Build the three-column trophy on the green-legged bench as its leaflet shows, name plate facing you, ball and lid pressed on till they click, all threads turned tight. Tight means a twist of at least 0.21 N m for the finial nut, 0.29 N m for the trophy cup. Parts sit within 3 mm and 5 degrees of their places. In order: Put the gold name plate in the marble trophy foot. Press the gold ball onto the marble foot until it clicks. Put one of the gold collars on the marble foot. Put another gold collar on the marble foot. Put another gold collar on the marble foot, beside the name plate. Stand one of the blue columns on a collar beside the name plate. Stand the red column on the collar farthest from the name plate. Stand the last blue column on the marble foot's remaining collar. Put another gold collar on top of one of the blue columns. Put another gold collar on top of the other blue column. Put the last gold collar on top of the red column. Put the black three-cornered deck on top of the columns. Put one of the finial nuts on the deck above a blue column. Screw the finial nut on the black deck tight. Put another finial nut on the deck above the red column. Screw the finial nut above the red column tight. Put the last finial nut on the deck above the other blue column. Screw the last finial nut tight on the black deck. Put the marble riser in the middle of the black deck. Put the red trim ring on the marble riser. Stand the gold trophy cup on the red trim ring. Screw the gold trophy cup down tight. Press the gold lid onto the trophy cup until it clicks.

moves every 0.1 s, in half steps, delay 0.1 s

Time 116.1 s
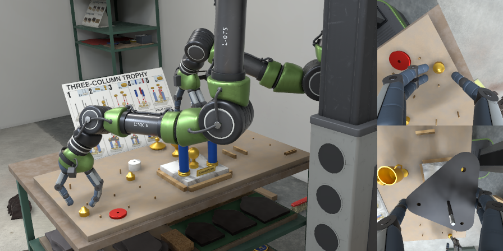C519 R494611585500600500557500418125t500429646i512571647m488571647e586580556 L420648524500600500400500501044t500531645i512470646m488470647e516582489

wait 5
Lt500499500i500501500m500502500
L502500499m500501500
L503506498t500494499i500505499m500505499
R503500500 L503510498t500497500i500504500m500503500
R503502500501502502500 L503514498t500495499i500504499m500505499
L503514500t500501501i500500501m500500501
R502502499 L503514500t500497500i500502500m500502500
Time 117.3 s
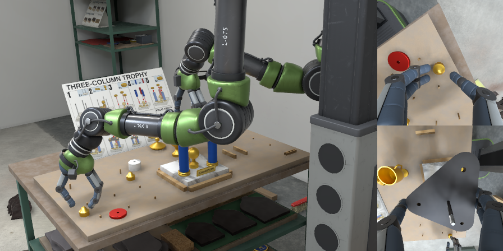C519 R494611585500600500557500418125t500429646i512571647m488571647e586580556 L420650524500600500400500501036t500527645i512474646m488474646e516582489

R502502499 L503514500t500501501i500500501m500499501
R502506499 L502514499
R503506500 L502514499m500499500
R503508500 L502514499
R504508499 L503514500
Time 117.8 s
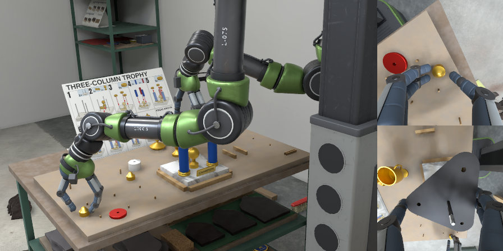C519 R494612585500600501556501417125t500429646i512571647m488571647e586580556 L420653524500600500400500501036t500527646i512474647m488474647e515582489

L503510500
hold
hold
hold
hold
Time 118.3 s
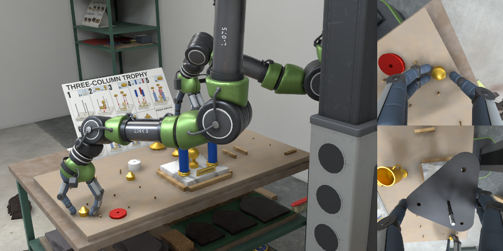C519 R494613585500600501556501417125t500429646i512571647m488571647e587580555 L420655524500600500400500501036t500527646i512474647m488474647e515582489

R503510500
R503522500
R503528500
R502526499t500516504m500484504
R503518498
hold
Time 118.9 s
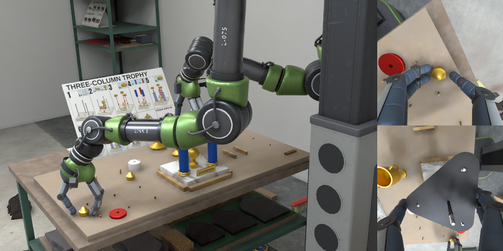C519 R494617585500600501556501417125t500429646i512571647m488571647e587580555 L420655524500600500400500501036t500527646i512474647m488474647e515582489

R503502500
hold
hold
Rt500508502i500493502m500493502 Lt500495500i500506500m500505500
Rt500499500i500500501m500500501
Rt500499500i500502500m500502500 Lt500495500i500506500m500505500
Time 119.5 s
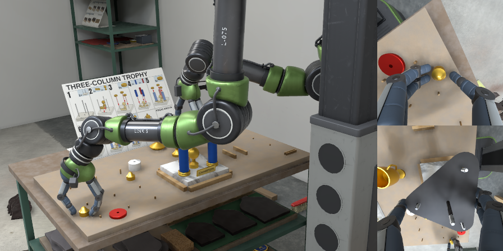C519 R494619585500600501556501417126t500428645i512570647m488570647e588580555 L420655524500600500400500501034t500526646i512475647m488474647e515582489

Rt500498500 Lt500495500i500506500m500505500
Lt500495500i500506500m500505500
Lt500495500i500506500m500505500
Lt500500499i500501500m500505500
Lt500496498i500504498m500502499
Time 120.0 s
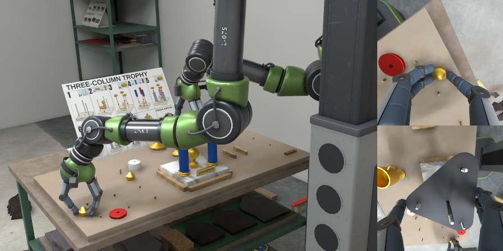C519 R494618585500600501556501417126t500425645i512573647m488573647e588580555 L420655524500600500400500501021t500520646i512482648m488482647e515582489

Lt500491497i500508497m500505498
Lt500486495i500511496m500508497
R503486500 L504490499t500485495i500511496m500509497
R505464504 L506474501t500487495i500512496
R513442525497502500500 L521454512
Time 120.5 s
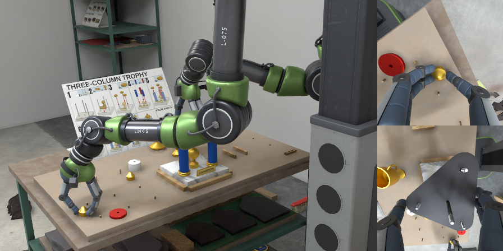C519 R494618585500600501556501417126t500425645i512573647m488573647e588580555 L420655524500600500400500501019t500518645i512482647m488483647e515582489

R529432561496504498500 L545436529
R540444597493506497500i500501500 L573426546500502500500
R546470625493508497500m500501500 L592422559
R548504635496510498500 L601420565500504500500
R550536634499510498500 L605420567500504500500
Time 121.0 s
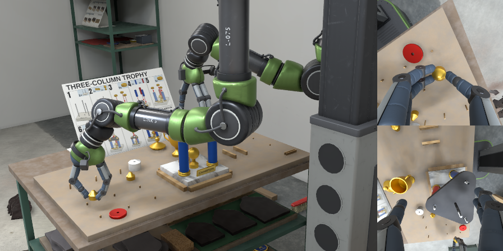C519 R499608597501600498554498416126t500425645i512574647m488573647e586580559 L429644530500600500400500501019t500518645i512482647m488483647e521582486

R554562626502508499500 L608422568500504500500
R555578618503508500500 L608422568500504500500
R557586614504508502500 L608422568
R556588612504508502500 L609422569500504497500
R556592612504508502500 L607422571500504497500
